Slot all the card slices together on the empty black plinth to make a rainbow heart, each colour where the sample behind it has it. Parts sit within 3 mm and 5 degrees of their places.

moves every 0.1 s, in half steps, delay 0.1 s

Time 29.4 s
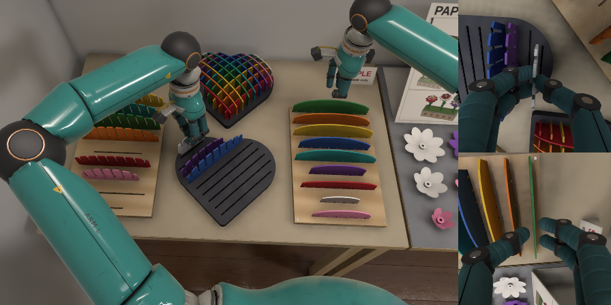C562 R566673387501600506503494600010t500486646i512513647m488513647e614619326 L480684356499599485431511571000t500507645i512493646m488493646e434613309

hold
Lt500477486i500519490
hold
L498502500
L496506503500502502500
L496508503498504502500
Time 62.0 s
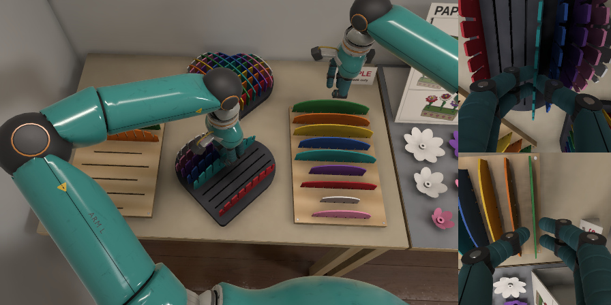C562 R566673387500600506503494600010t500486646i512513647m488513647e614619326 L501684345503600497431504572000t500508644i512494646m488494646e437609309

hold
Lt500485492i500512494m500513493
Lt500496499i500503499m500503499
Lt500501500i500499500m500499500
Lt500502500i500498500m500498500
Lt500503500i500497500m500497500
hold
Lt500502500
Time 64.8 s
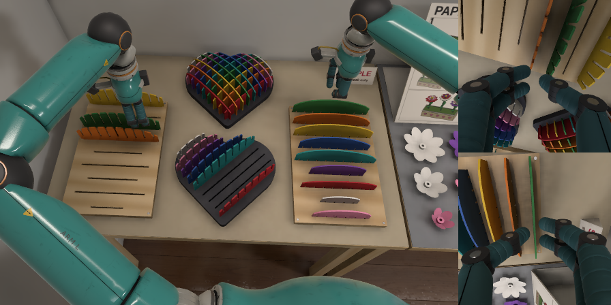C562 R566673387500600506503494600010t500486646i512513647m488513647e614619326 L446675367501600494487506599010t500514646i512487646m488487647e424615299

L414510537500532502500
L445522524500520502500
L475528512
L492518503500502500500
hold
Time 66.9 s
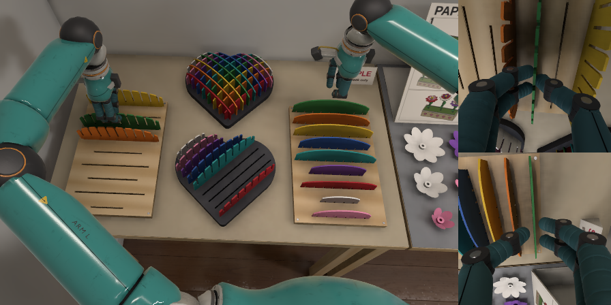C562 R566673387500600506503494600010t500486646i512513647m488513647e614619326 L433685373499600494503506600000t500509646i512492647m488491647e425618302

L500484500t500476486i500516491m500518491
L500464500t500474484i500519490m500520490
L500436498
L504414497500498500500t500476485m500520490
L527412488498492500500
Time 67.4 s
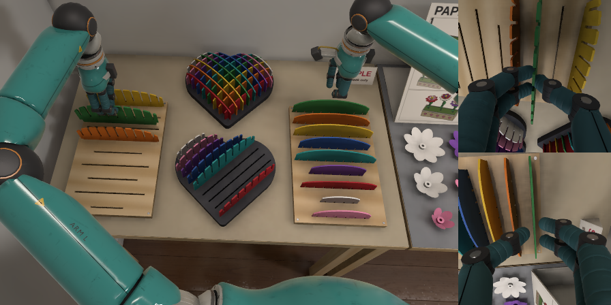C562 R566673387500600506503494600010t500486646i512513647m488513647e614619326 L433672372499600494502506600000t500506645i512492646m488492646e426615302

L555428476496484501500
L586458463496474501500
L607488454498466500500
L616500449496462501500e499496496
L618502448496462501500e507494505
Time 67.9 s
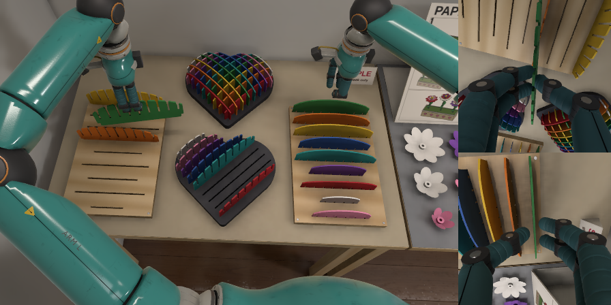C562 R566673387500600506503494600010t500486646i512513647m488513647e614619326 L457662362500600492476508597000t500506645i512492646m488492646e426611299

L618502450496462501500e516488510
L618500450496462499500e522484515
L618502450496462499500
L618502450498462498500
L612510453498464500500
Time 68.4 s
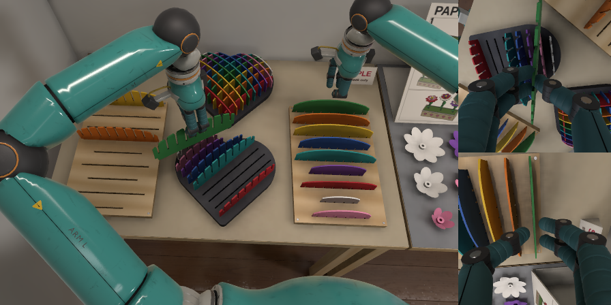C562 R566673387501600506503494600010t500486646i512513647m488513647e614619326 L490662348503599490443509582000t500506645i512492646m488492646e433606303

L599522457496466501500e540484526
L563550473496478499500e526502525
L527574490e509514517
L508572499e502518514
L502554500
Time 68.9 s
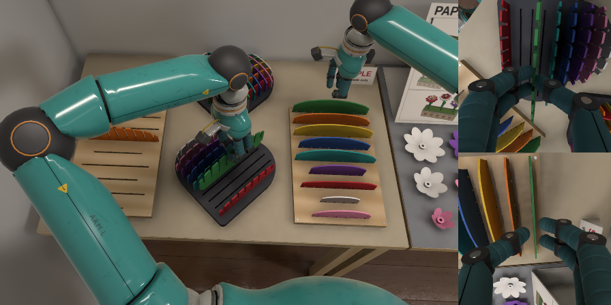C562 R566673387501600506503494600010t500486646i512513647m488513647e614619326 L505676342504599489431511571000t500506645i512492646m488492646e440606309

L500530500
hold
hold
hold
L498502502
L496506503t500476486i500519490
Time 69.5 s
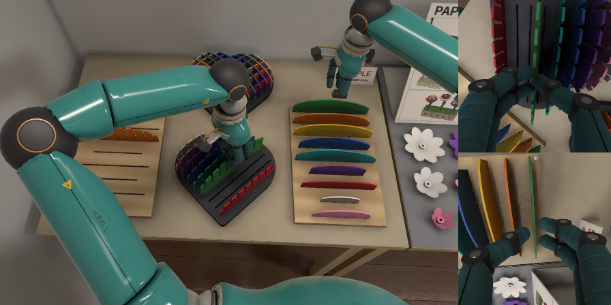C562 R566673387500600506503494600010t500486646i512513647m488513647e614619326 L505680342504599489431511572000t500506645i512492646m488492646e440607310

L494508503500502500500
L496506501
L498504500
L498504500
L496504501
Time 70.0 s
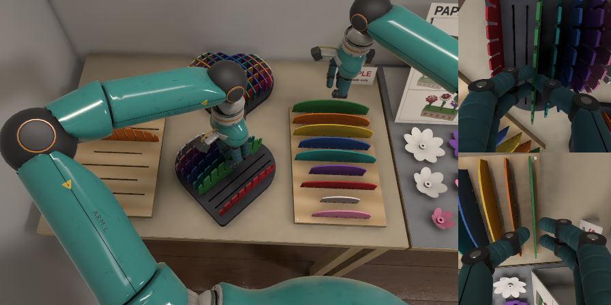C562 R566673387500600506503494600010t500486646i512513647m488513647e614619326 L504682342504599489432511572000t500506645i512492646m488492646e439607310

L494502501
L494502501
L496502501
L498500500
L500500502
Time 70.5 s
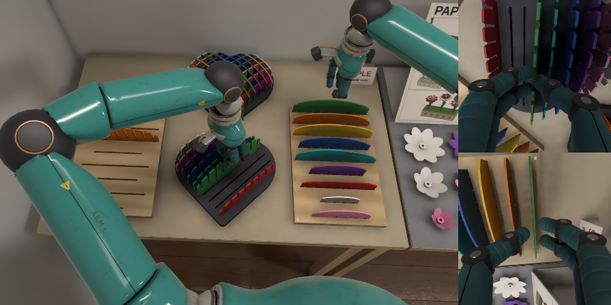C562 R566673387500600506503494600010t500486646i512513647m488513647e614619326 L502682342504599489432511572000t500506645i512492646m488492646e438608309

L504502501
L508504499504500501500
L508504497506500501500
L505504495508500503500
L503502495508500503500
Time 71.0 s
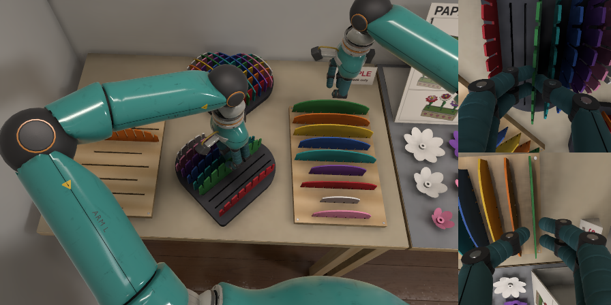C562 R566673387500600506503494600010t500486646i512513647m488513647e614619326 L504683342503600493432507573000t500506645i512492646m488492646e439607310

L503502495508500501500
L501502496506500501500
Lt500477486i500520489
hold
hold
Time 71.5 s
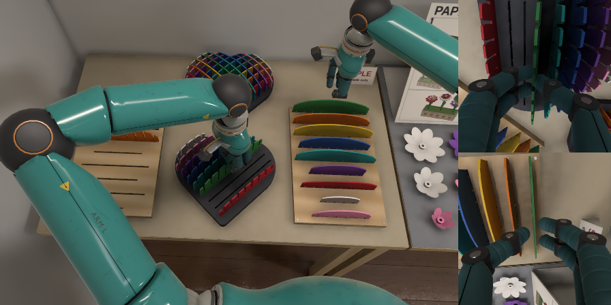C562 R566673387500600506503494600010t500486646i512513647m488513647e614619326 L504683341502600497432503573000t500507645i512492646m488493646e439607309

Lt500484492i500513494m500514494
Lt500496499i500503499m500503499
Lt500501500i500499500m500499500
Lt500502500i500498500m500498500
Lt500503499i500497499m500497499
Lt500503499i500497499m500497499
Li500497500m500497500
Lt500503500i500499500
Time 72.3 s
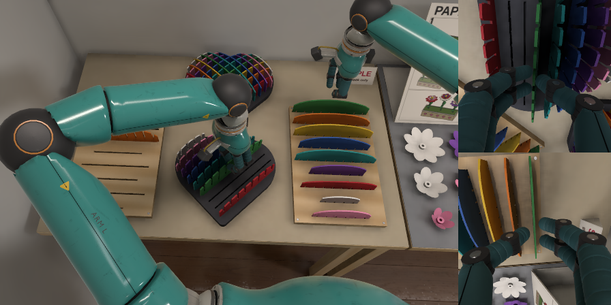C562 R566673387500600506503494600010t500486646i512513647m488513647e614619326 L504683341502600497432503573005t500511645i512489646m488489646e439607309

Li500499501
hold
hold
L500482500t500501500
L492462501500502500500
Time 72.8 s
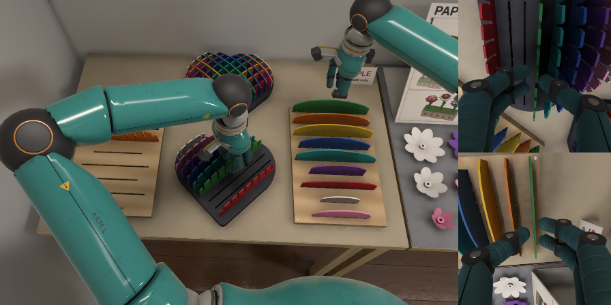C562 R566673387500600506503494600010t500486646i512513647m488513647e614619326 L504682341502600497432503573009t500513645i512487647m488487646e439606309

L461460512500512500500
L427468523500522500500
L403482530498530500500e444528464
L392494534498534500500
L388500537500534500500
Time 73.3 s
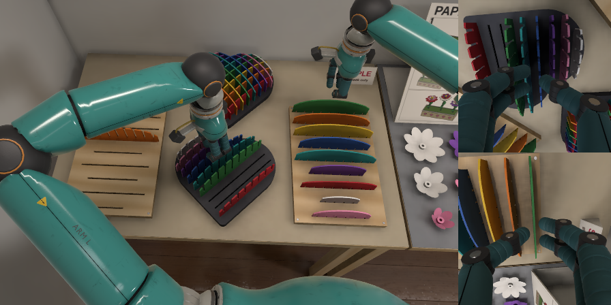C562 R566673387500600506503494600010t500486646i512513647m488513647e614619326 L487675346502600496446504584010t500514645i512487647m488487646e427611300

L388500537500536500500
L390500534500536500500
L390500534500536502500
L390500534498536502500
L390502534498536500500
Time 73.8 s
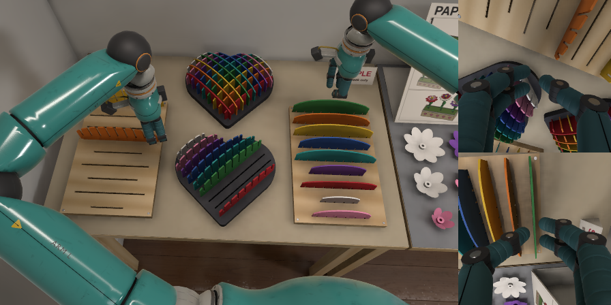C562 R566673387500600506503494600010t500486646i512513647m488513647e614619326 L456675356501600495477505597010t500514645i512487647m488487646e420615293

L396508533500536500500
L407516530500532502500
L440528519500520502500
L475534510
L494524503
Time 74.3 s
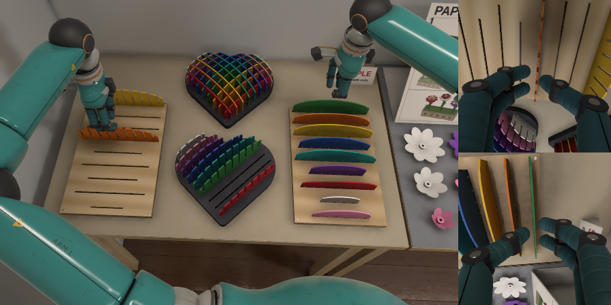C562 R566673387500600506503494600010t500486646i512513647m488513647e614619326 L433679363500600493503507600010t500514645i512487647m488487646e419617294

hold
hold
hold
L502514502
L502526502
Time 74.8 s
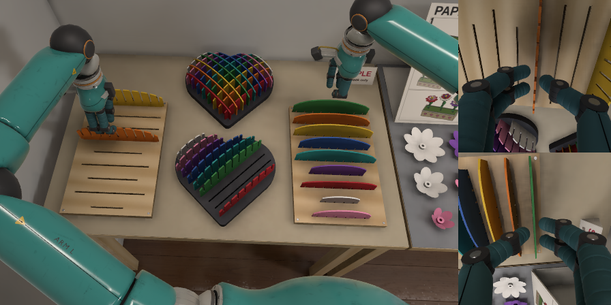C562 R566673387500600506503494600010t500486646i512513647m488513647e614619326 L433682364500600494503506600010t500514645i512487647m488487646e419617294

L500528500
L500522500
hold
L500502500
hold
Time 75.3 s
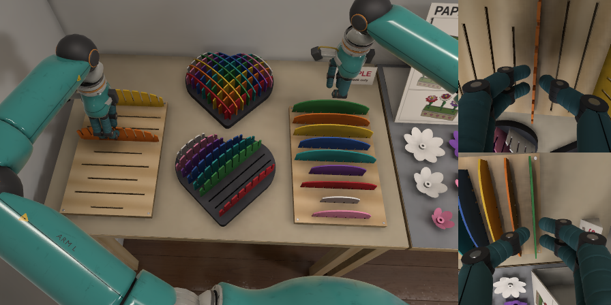C562 R566673387500600506503494600010t500486646i512513647m488513647e614619326 L433687364500600494503506600010t500514645i512487647m488487646e420618294

hold
Lt500496500i500505500m500505500
hold
Li500505500m500505500
Lt500496501i500505500m500505500
Li500505500m500505500
Lt500496498i500504498m500504498
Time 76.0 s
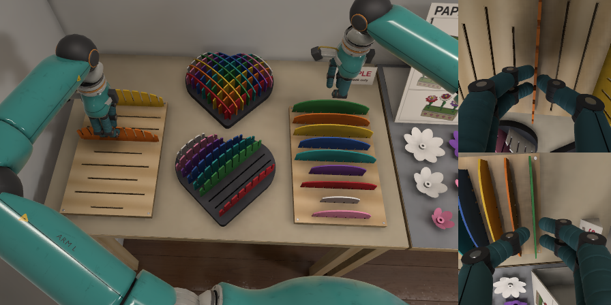C562 R566673387500600506503494600010t500486646i512513647m488513647e614619326 L433687364500600494503506600001t500510646i512492647m488492647e420618294

L500502500t500486492i500511494m500511494
Lt500478486i500517490m500517490
Lt500476485i500518490m500518490
Li500519490m500519490
L500490500
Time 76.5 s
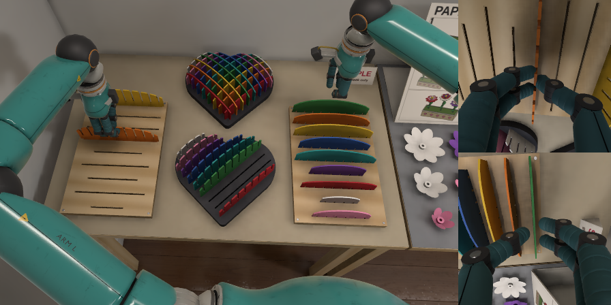C562 R566673387500600506503494600010t500486646i512513647m488513647e614619326 L433687364500600494503506600000t500508644i512494646m488494646e420618294

L500476500
L500454500e498500498
L500428500e500496498
L509416495498496500500e504490499
L529412488498492500500
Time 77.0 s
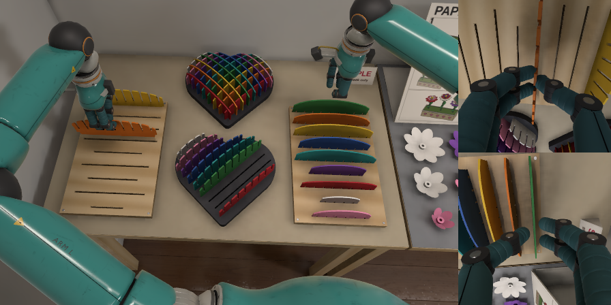C562 R566673387500600506503494600010t500486646i512513647m488513647e614619326 L433675364500600494502506600000t500508644i512494646m488494646e420616294

L557434477498484500500
L590470467498476500500
L609494460496470501500
L615500457496466501500
L615500457496466501500
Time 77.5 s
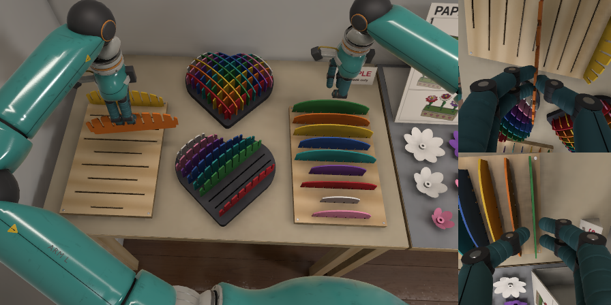C562 R566673387501600506503494600010t500486646i512513647m488513647e614619326 L455663355500600492481508598000t500508644i512494646m488494646e421613294

L615500457498468500500
L615502459498468498500e528484526
L615502459496466499500e533484532
L615502457496466499500
L617500457498468498500
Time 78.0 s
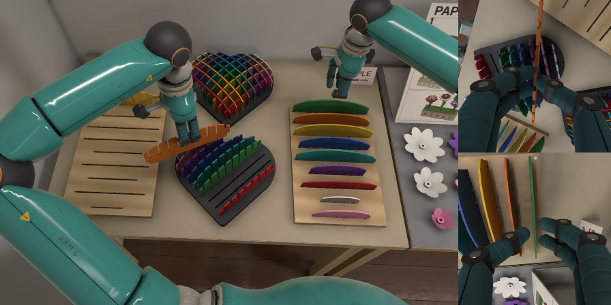C562 R566673387501600506503494600010t500486646i512513647m488513647e614619326 L490663342502600490449509585000t500508644i512494646m488494646e430607301

L609508460498468498500
L600520463496470499500
L573540473498478498500e543492530
L537562489500490498500
L512570498
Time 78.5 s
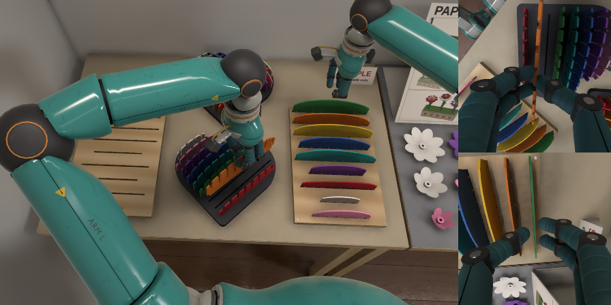C562 R566673387500600506503494600010t500486646i512513647m488513647e614619326 L512670334504599490432510572000t500508644i512494646m488494646e443602309

L502562500
L500540500
L500516500
hold
hold
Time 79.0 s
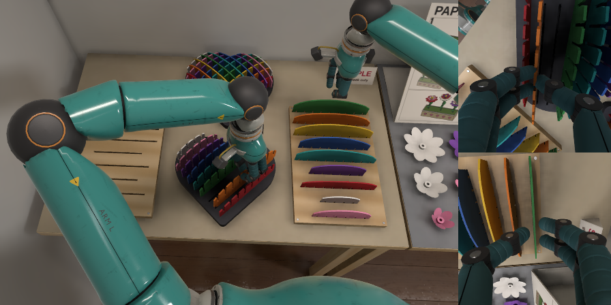C562 R566673387500600506503494600010t500486646i512513647m488513647e614619326 L512681334505599489431511572000t500508644i512494646m488494646e443604311

hold
L500502500
L498506500
L496510501
L496508501498500500500
L498506500
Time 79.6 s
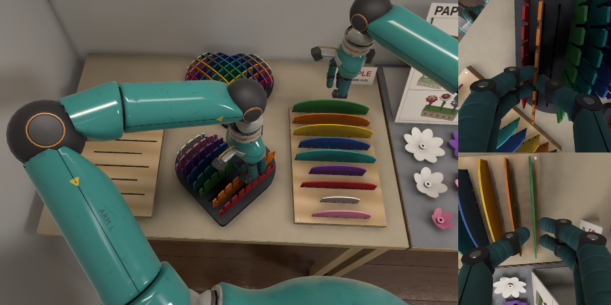C562 R566673387500600506503494600010t500486646i512513647m488513647e614619326 L512683334505599489431511572000t500508644i512494646m488494646e443604311

L498504500
L496502501
L494502501
L494502501
L496500501
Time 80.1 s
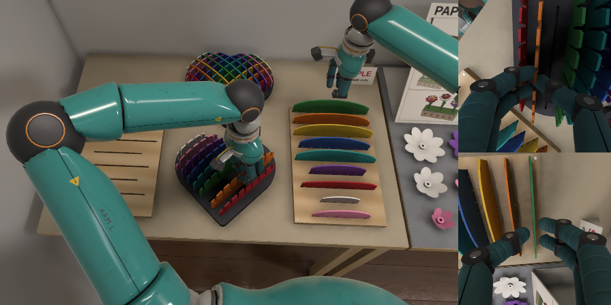C562 R566673387500600506503494600010t500486646i512513647m488513647e614619326 L511684334505599489431511572000t500508644i512494646m488494646e442605311

L496500501500500502500
L500500502
L504502501
L508504499504500501500
L508506499506500501500
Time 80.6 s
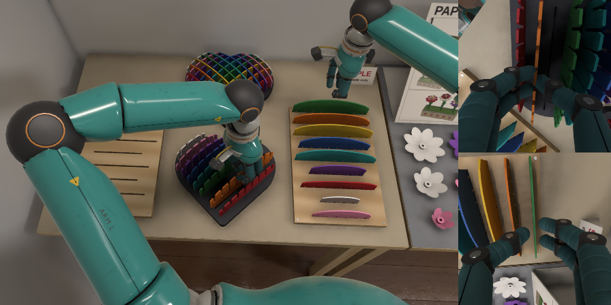C562 R566673387500600506503494600010t500486646i512513647m488513647e614619326 L511684334504599489431510572000t500508644i512494646m488494646e443604311

L504508499504498497500
L498510500501500494500e488514500
L496512501499500494500
L496510501499500496500
hold
